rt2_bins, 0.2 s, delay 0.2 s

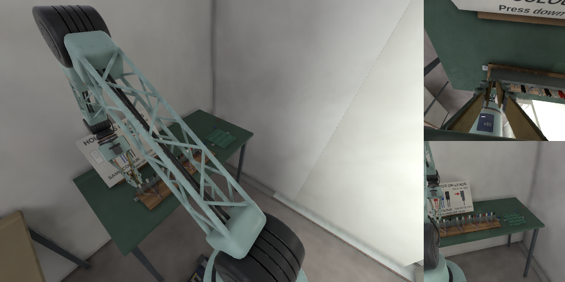R 678 -8 95, -57 0 -82, 0 -100 -1, 14. Camera 35 145 820, 49 -58 -65, -76 -64 0

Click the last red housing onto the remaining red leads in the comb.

0 128 128 134 128 128 128 218
